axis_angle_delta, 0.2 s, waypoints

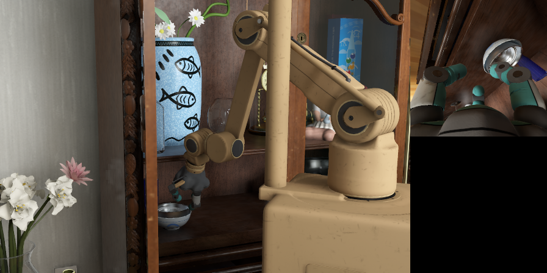R 263 548 683, 28 30 -91, 63 66 41, 44, tips 0 -33 119, 28 16 120, -28 16 120. Camera -1178 -119 1162, 91 38 -17, 39 -92 0

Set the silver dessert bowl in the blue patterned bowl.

done
